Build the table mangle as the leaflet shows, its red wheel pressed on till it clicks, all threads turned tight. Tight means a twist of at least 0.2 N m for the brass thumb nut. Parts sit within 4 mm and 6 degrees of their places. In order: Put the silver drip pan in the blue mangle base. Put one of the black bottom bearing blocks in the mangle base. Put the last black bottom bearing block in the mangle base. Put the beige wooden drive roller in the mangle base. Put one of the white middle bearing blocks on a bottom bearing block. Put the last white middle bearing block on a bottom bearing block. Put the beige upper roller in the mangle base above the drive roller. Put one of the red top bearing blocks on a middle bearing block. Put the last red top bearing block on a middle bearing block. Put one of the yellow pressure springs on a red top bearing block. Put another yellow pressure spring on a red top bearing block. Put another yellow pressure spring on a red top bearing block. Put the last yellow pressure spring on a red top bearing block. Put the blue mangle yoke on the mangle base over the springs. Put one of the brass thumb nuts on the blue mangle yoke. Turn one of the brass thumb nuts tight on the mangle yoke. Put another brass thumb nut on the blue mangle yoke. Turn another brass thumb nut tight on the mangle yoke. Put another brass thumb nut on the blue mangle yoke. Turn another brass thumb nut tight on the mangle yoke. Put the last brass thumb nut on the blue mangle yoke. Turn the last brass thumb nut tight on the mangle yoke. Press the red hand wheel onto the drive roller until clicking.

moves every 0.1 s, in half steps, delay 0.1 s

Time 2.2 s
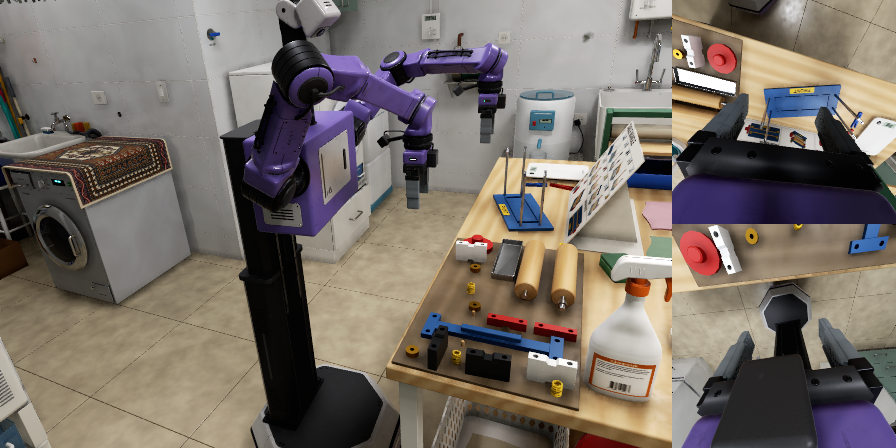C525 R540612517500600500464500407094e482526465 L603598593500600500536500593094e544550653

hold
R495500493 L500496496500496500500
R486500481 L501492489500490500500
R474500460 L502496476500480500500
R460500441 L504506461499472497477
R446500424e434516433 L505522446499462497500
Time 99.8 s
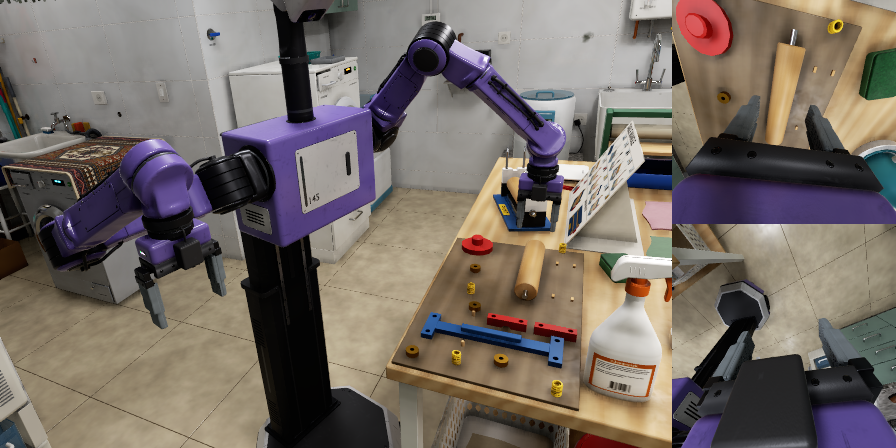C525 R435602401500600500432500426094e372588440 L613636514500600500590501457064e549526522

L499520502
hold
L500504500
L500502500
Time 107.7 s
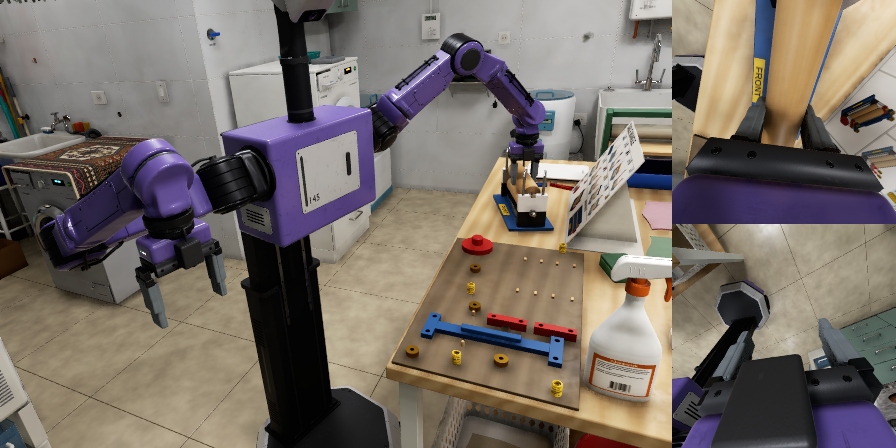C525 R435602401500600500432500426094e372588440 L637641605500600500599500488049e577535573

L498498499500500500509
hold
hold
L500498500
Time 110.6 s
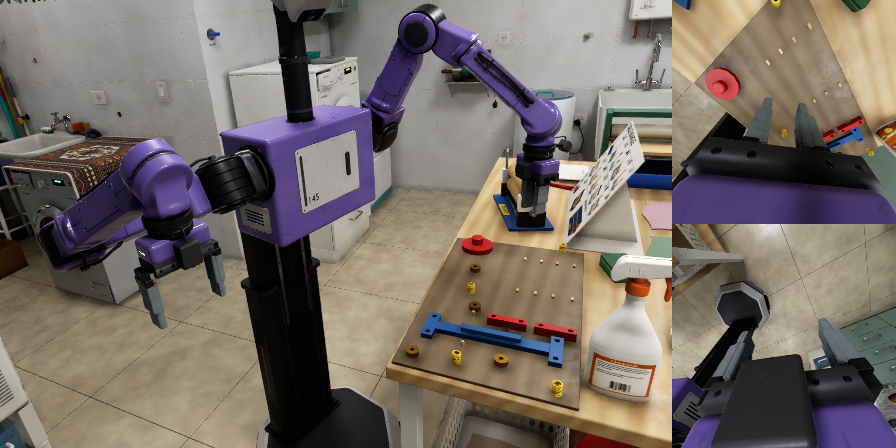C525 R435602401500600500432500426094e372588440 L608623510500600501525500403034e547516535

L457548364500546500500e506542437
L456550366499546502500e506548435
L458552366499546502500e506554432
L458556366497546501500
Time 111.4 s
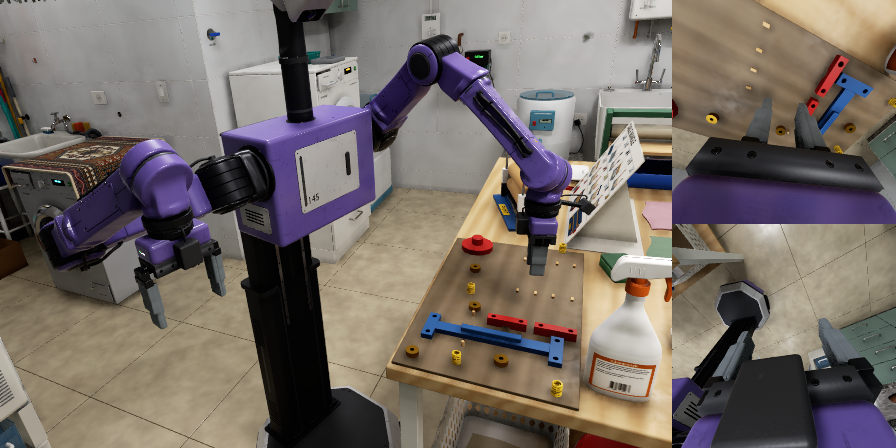C525 R435602401500600500432500426094e372588440 L595639468500600501475501403034e550532515

L476568416498530499500
L485560446
L493548471
L498534487
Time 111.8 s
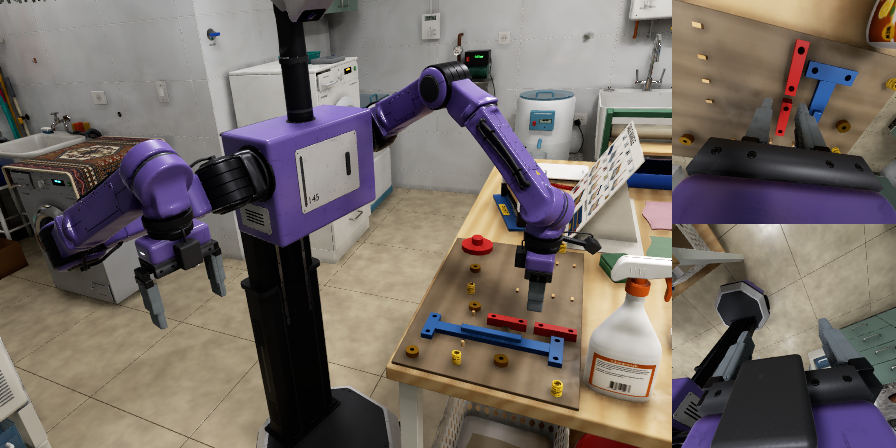C525 R435602401500600500432500426094e372588440 L591650453500600501458501409034e554545509

L500520496
hold
hold
hold
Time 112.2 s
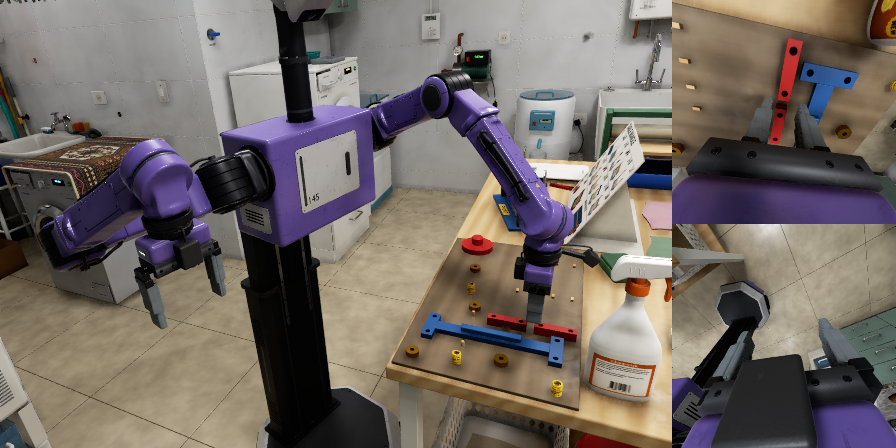C525 R435602401500600500432500426094e372588440 L590655451500600501457501410034e555548507

hold
hold
L502500501
hold
L503500502
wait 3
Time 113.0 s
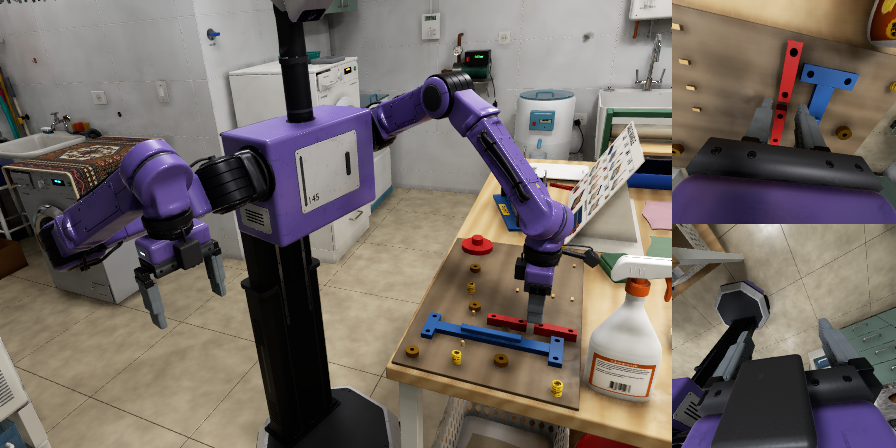C525 R435602401500600500432500426094e372588440 L591655451500600500457500410034e555548508

hold
L499514502
L501528503499500502500
L501540503
L502542501
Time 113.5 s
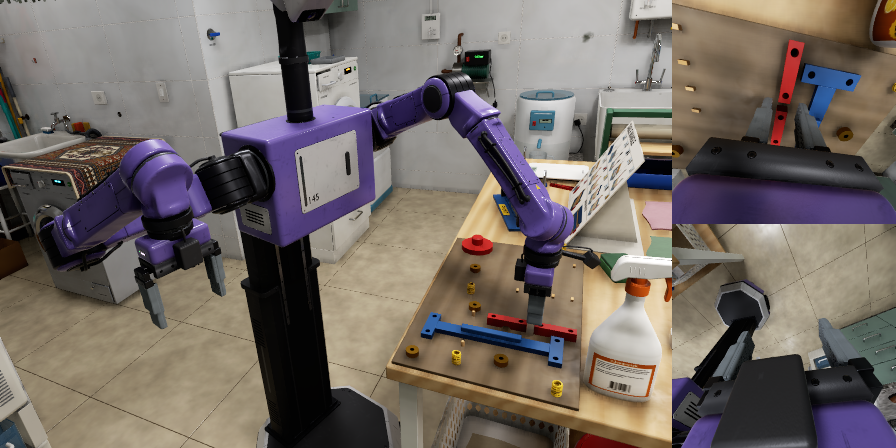C525 R435602401500600500432500426094e372588440 L590656452500600500457500410034e556549507

L501534498
L500524500
hold
hold
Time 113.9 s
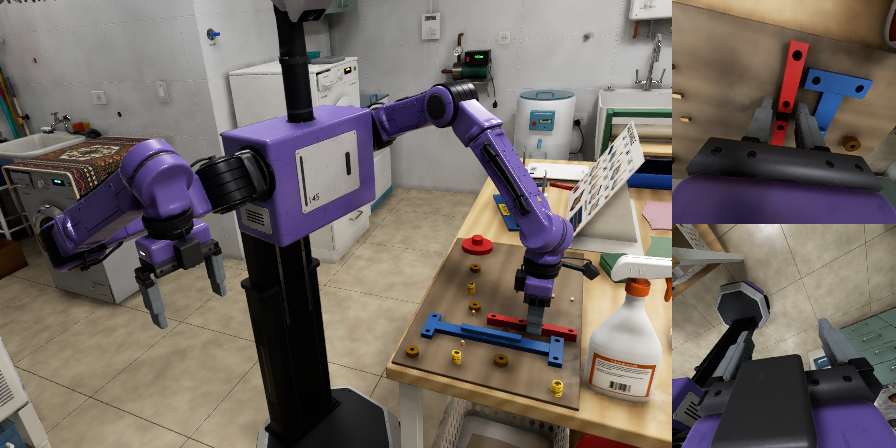C525 R435602401500600500432500426094e372588440 L591662452499600500457500410034e557553506

L500502500
L500502500500500500475
hold
hold
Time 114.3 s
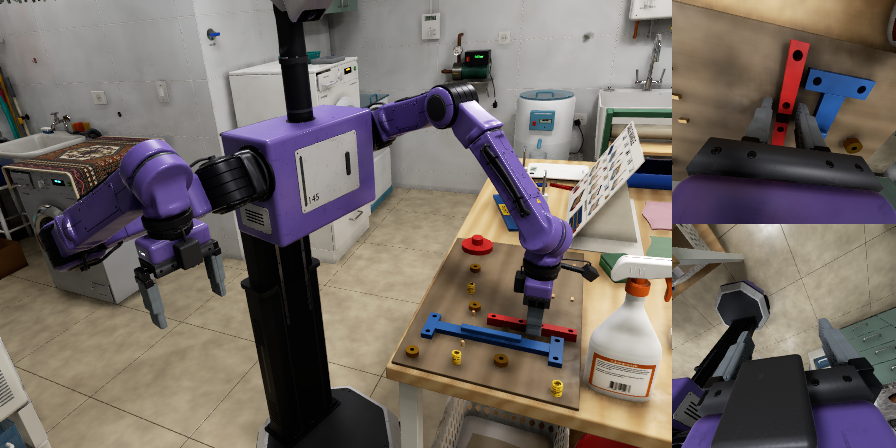C525 R435602401500600500432500426094e372588440 L591663452499600500457500410023e557554506

hold
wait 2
L500482500
L501462503500498500500
L506442515500490500500
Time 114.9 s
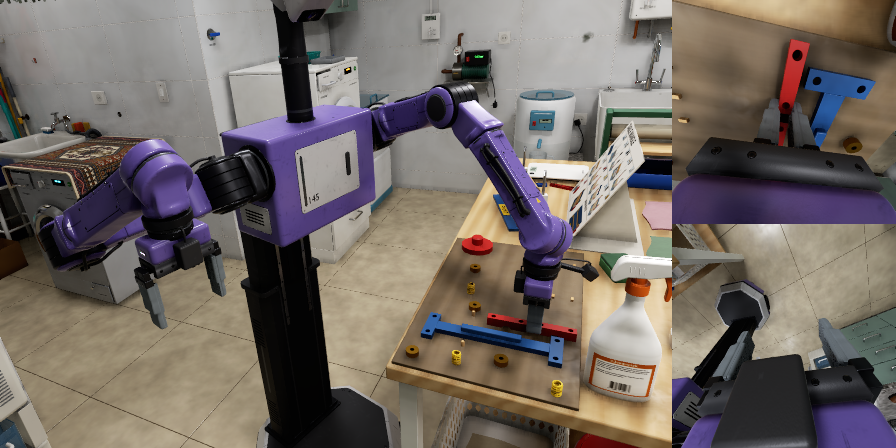C525 R435602401500600500432500426094e372588440 L591662451500600500457500410017e557554506

L510432531500478500500
L518430554500466500500
L524432568500456500500e487428536
L529436580500450500500e487430541
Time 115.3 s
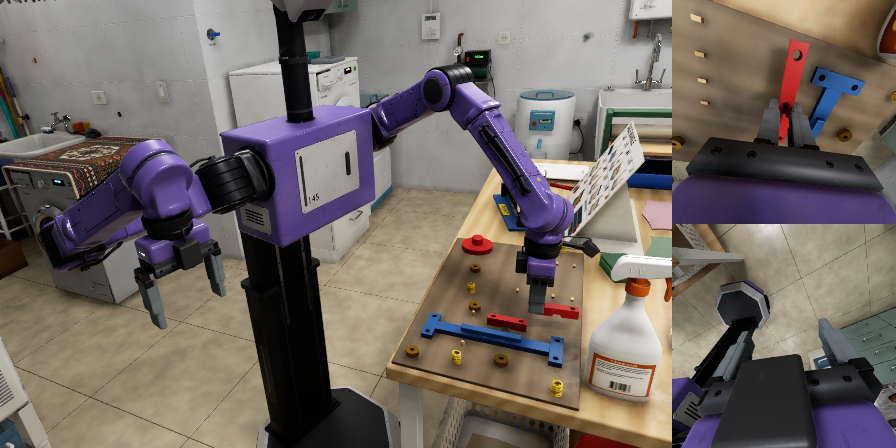C525 R435602401500600500432500426094e372588440 L592651456500600499468499405017e556545510

L530438586502448501500e486434542
L531440588502448501500e488438546
L530442590502448501500e487442548
L530444590502448501500e487446548
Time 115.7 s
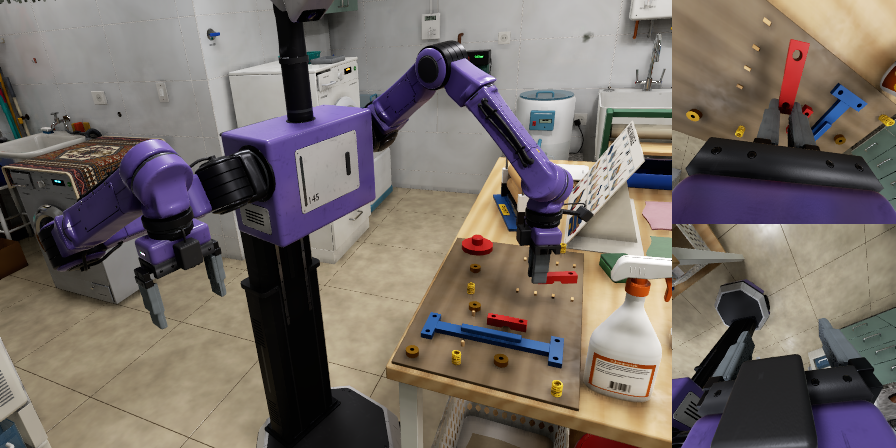C525 R435602401500600500432500426094e372588440 L597642470500600499495499400017e554534517

L532444591500448500500e485450547
L532444591500448500500e484452546
L533446594500448500500e485456544
L531448593502448501500e485462544
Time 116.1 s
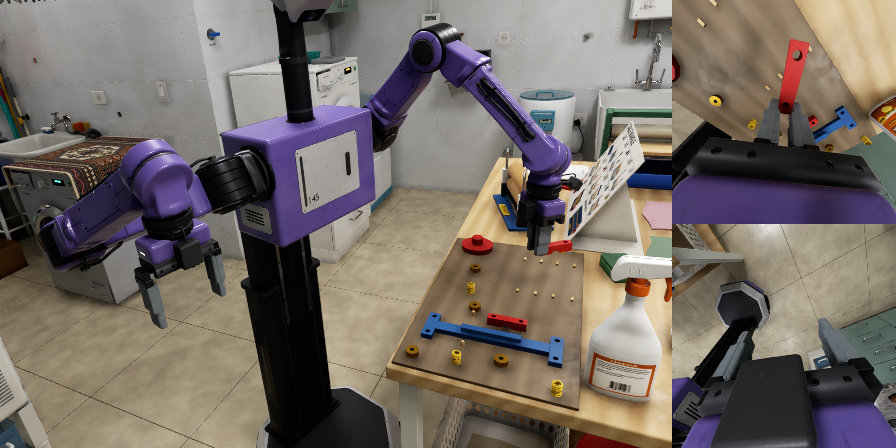C525 R435602401500600500432500426094e372588440 L602633484500600499524499403017e551525524

L533448594502448501500e484466541
L531450593502448501500
L533450592502448501500
L532450591500448500500
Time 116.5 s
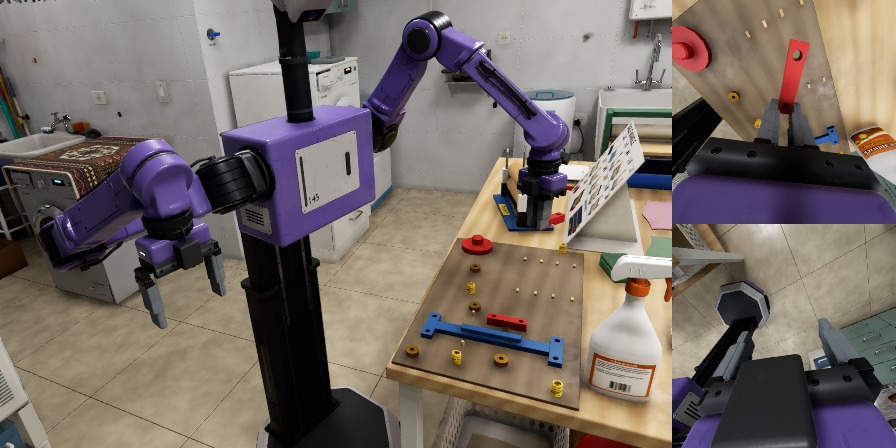C525 R435602401500600500432500426094e372588440 L607625499500600499550499413017e549519531

L533452594500448500500
L533452594500448500500
L532452595502448501500e487482527
L533452594502448501500e489486524
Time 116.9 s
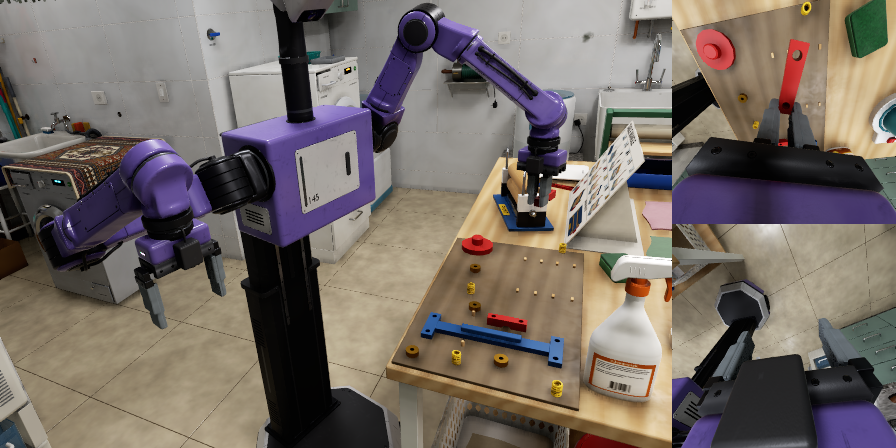C525 R435602401500600500432500426094e372588440 L612617513500600499573499431017e547515538

L533454594502448501500e490488522
L533456594500448500500e495490522
L533456596500448500500
L533456596500448500500
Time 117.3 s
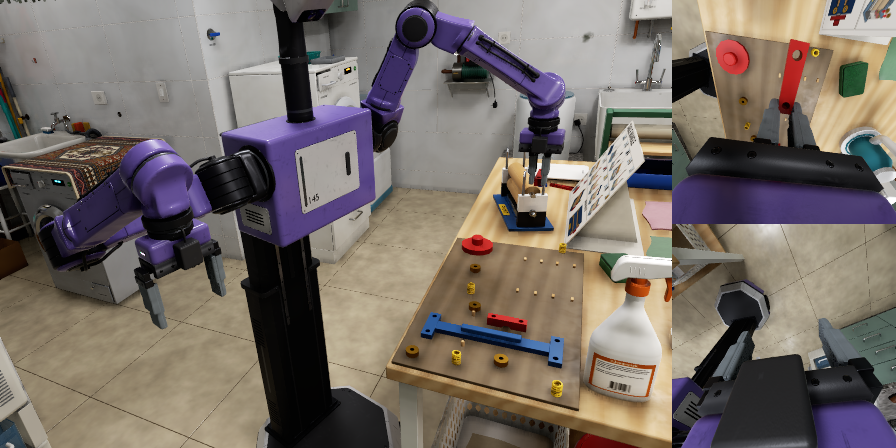C525 R435602401500600500432500426094e372588440 L617610528500600499589500455017e545513542

L535458597502448501500
L533460596502448501500
L532462591502452501500
L522472567501466498500
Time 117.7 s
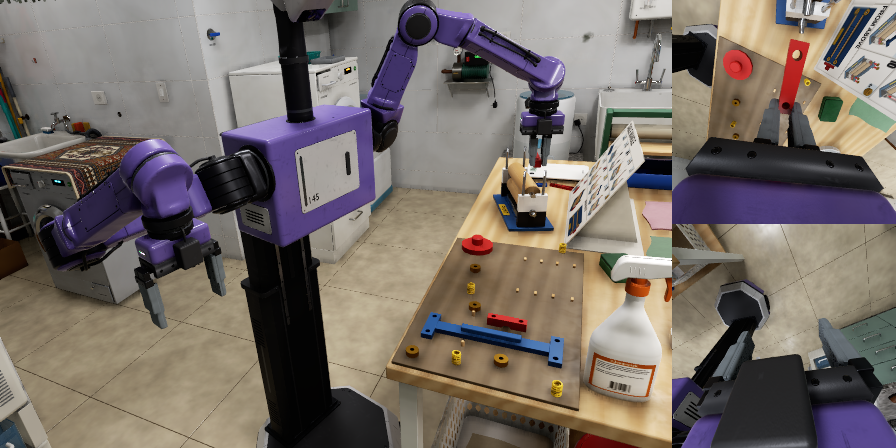C525 R435602401500600500432500426094e372588440 L622603544500600499598500482017e546512546

L513484539501480498500
hold
hold
hold
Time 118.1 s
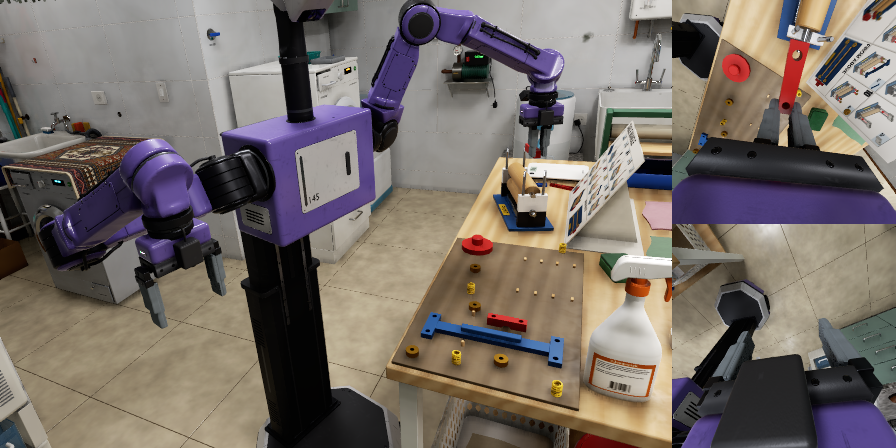C525 R435602401500600500432500426094e372588440 L624600550501600499600499494017e547512548

hold
L511490529500484500500
L521478560500468500500e516504509
L530468586499454502500e523506515
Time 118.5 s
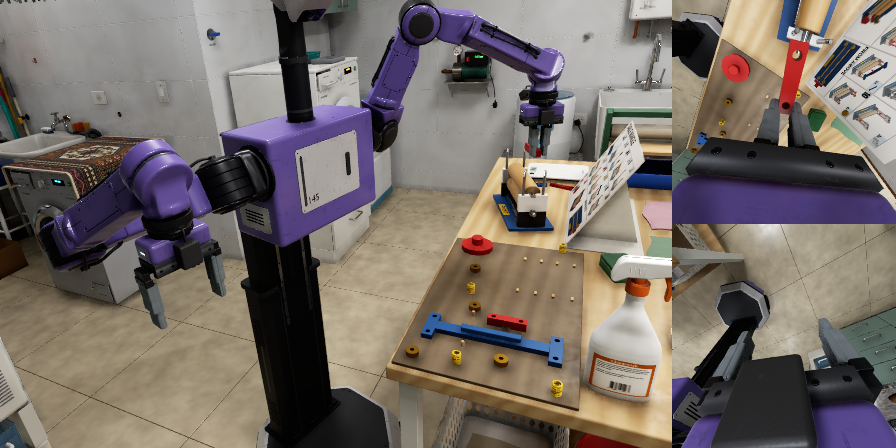C525 R435602401500600500432500426094e372588440 L625600552501600500600499498017e547512548

L533466596499450502500
L534468599502450501500
L534468599502448501500
L534470599503448499500
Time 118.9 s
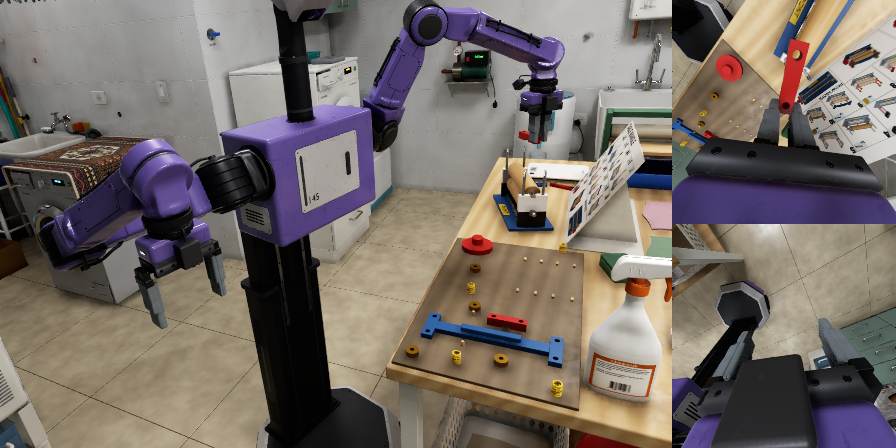C525 R435602401500600500432500426094e372588440 L630594567500600499597500524017e551513552

L535472602500448500500
L535476602500448500500
L537478603500448500500
L536482605503448499500
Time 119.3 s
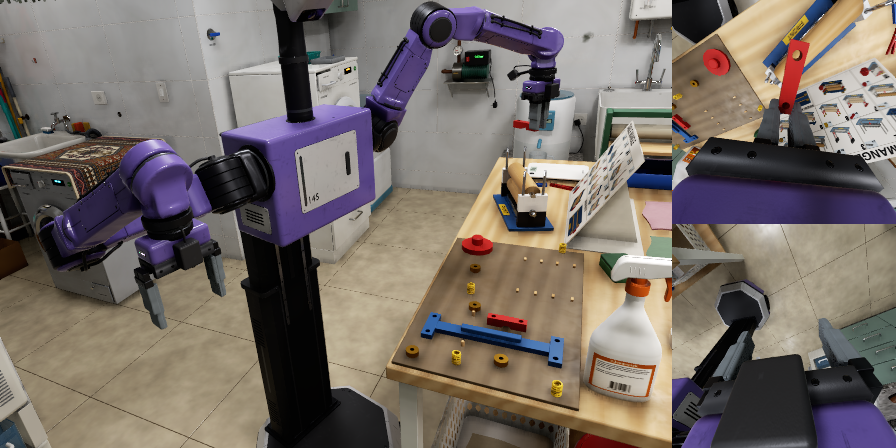C525 R435602401500600500432500426094e372588440 L635590583500600499586501551017e557515558

L537486603503448499500e547532540
L535492602503448499500e549538543
L535496602500450500500e551544549
L534506604500450500500
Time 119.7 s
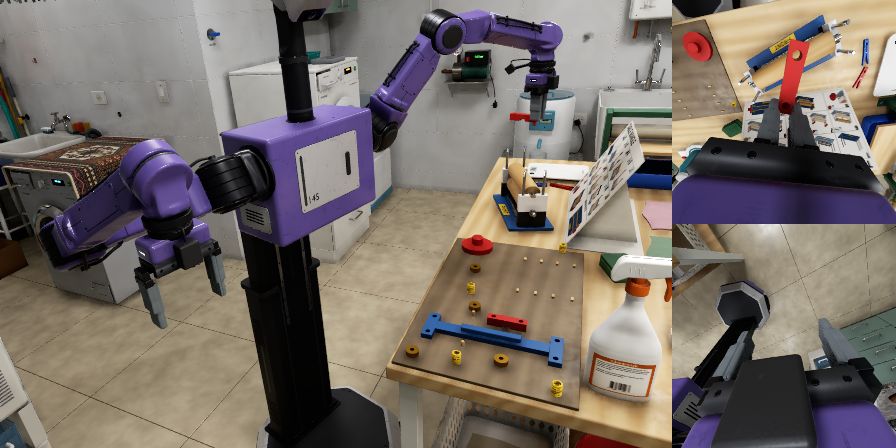C525 R435602401500600500432500426094e372588440 L641588599500600500568500573017e564520565

L534514604501448498500
L533528601501448498500
L533542594501448498500
L528560582501448498500
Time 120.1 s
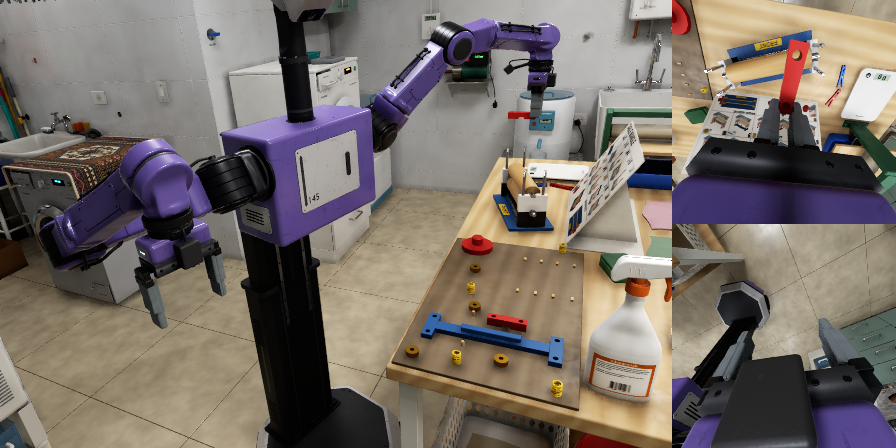C525 R435602401500600500432500426094e372588440 L646590615500600500545500589017e572528574

L524574568501450498500
L517580548501456498500
L513578530500464500500
L506566515
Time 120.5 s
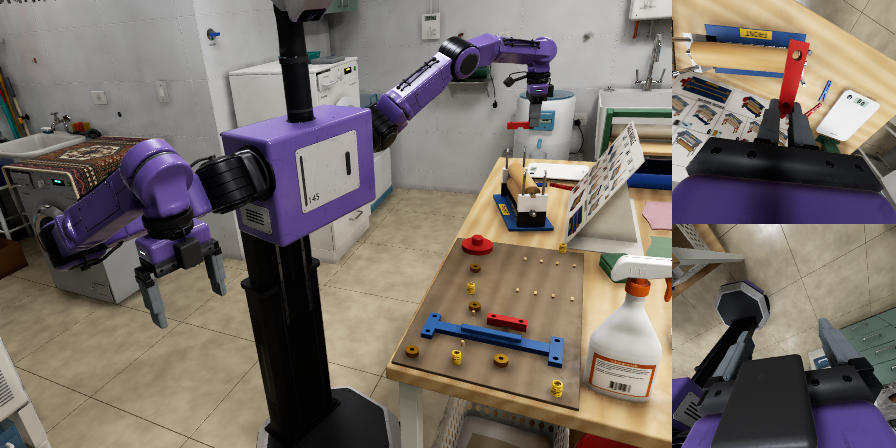C525 R435602401500600500432500426094e372588440 L649601626500600500520500598017e577538582

L503552506500488500500
L499534502
L500522500
hold
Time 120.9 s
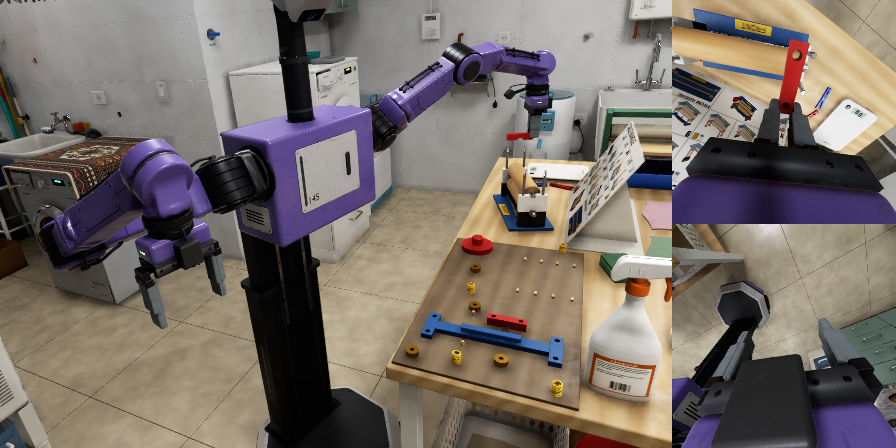C525 R435602401500600500432500426094e372588440 L650610627500600500513500599017e580542583

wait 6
L498500499
hold
hold
hold
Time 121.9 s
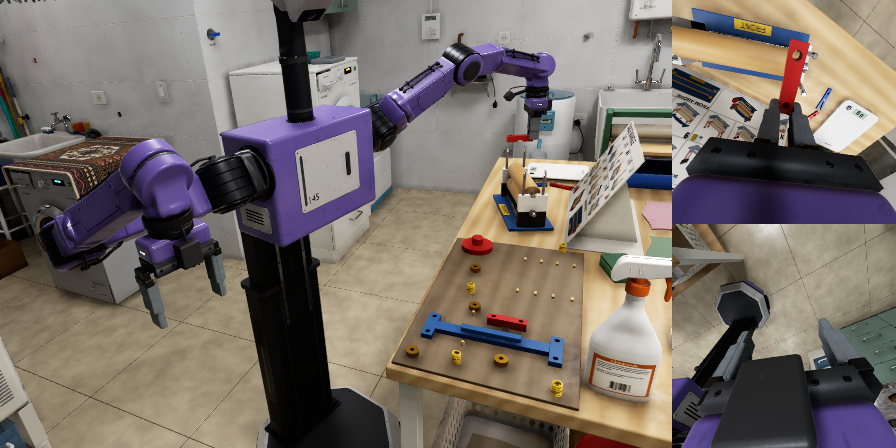C525 R435602401500600500432500426094e372588440 L650611627500600500513500599017e580542583

L500502512
L502506524
L505514537500498500500
L506520542
L503524536
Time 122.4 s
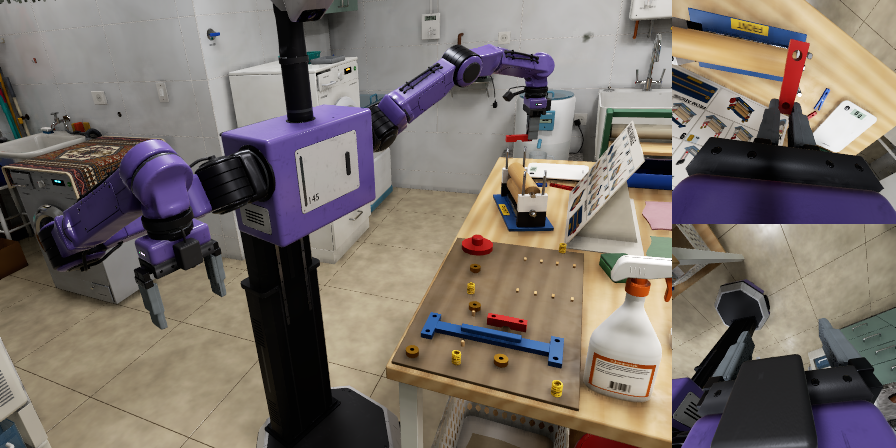C525 R435602401500600500432500426094e372588440 L650611630500600500513500599017e580544585

L502526524
L500524512501500498500
L501522503
L500522500
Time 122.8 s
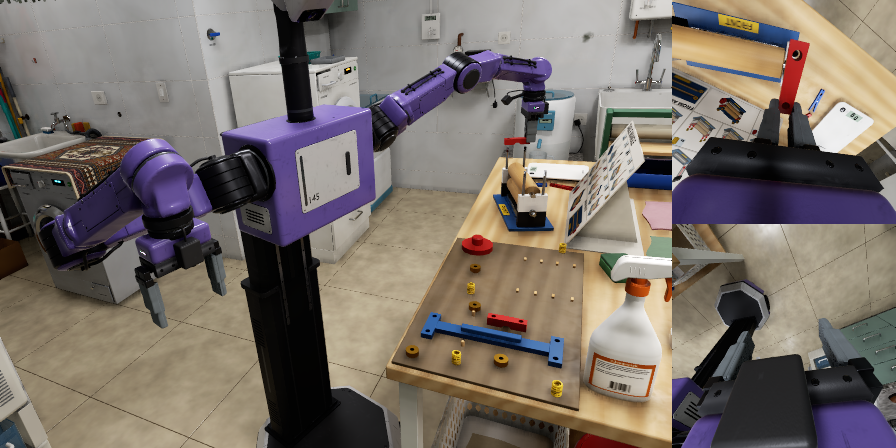C525 R435602401500600500432500426094e372588440 L651615635500600500512500599017e581549589

L500522500
L500522500
L500522500
L500522500
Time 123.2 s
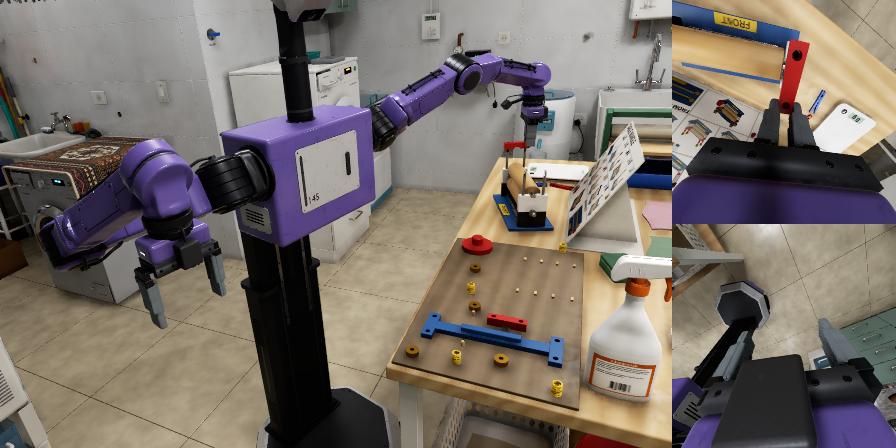C525 R435602401500600500432500426094e372588440 L651619635500600500512500599017e581550589

L500520500
L500516500
L500508500
hold
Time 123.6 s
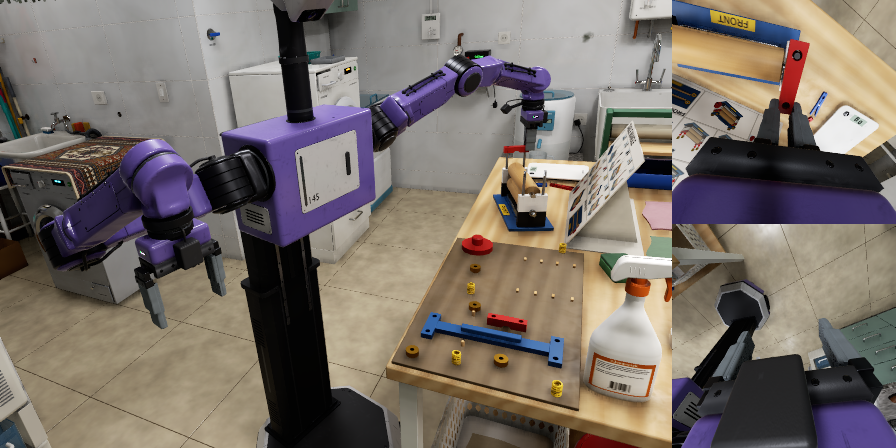C525 R435602401500600500432500426094e372588440 L651622635500600500512500599017e582551589

hold
hold
L498510499
L500524500e507512492
L500546500
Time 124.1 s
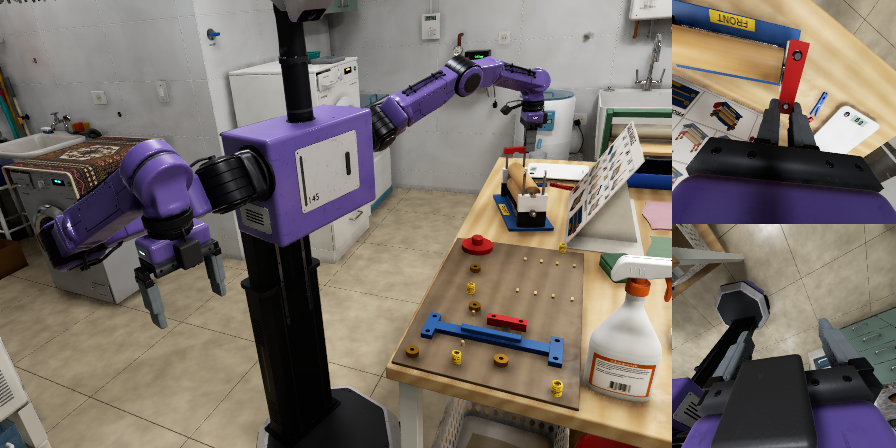C525 R435602401500600500432500426094e372588440 L651623634501600500512500599017e582551589

L500558500
L500560500
L500552500
L500538500
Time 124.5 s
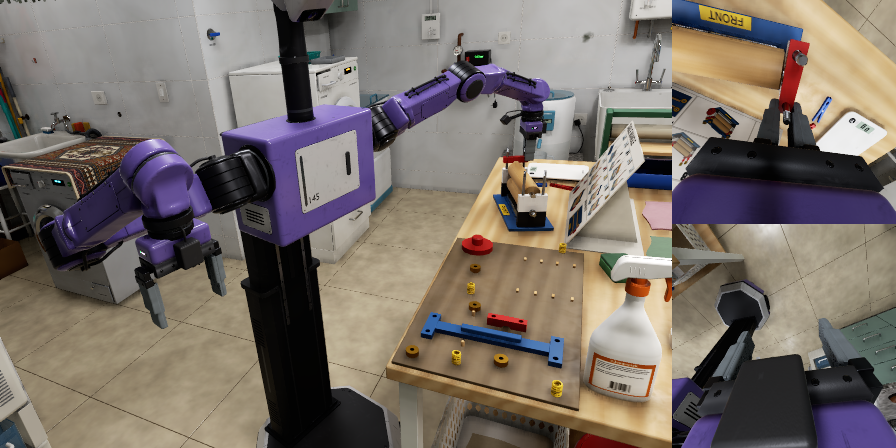C525 R435602401500600500432500426094e372588440 L651632634500600500512500599017e584555588

L499524502
L500512500
L500506500500500500510
hold
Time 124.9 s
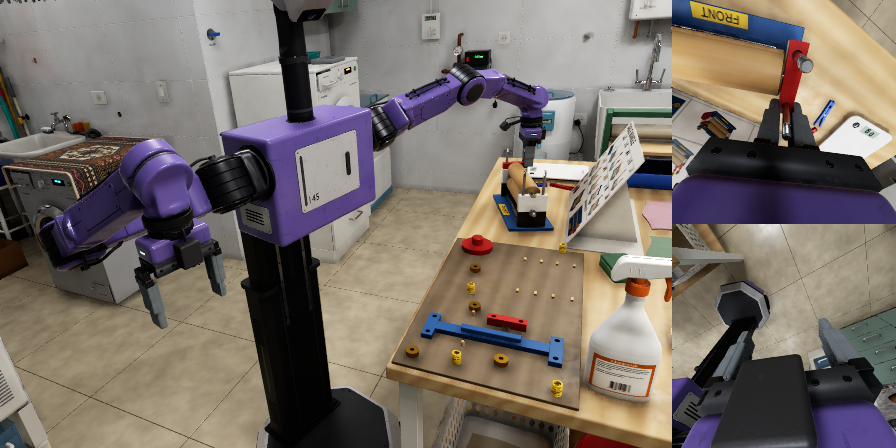C525 R435602401500600500432500426094e372588440 L651636635500600500512500599017e584557588

hold
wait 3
L500480500
L500458500
L500426500
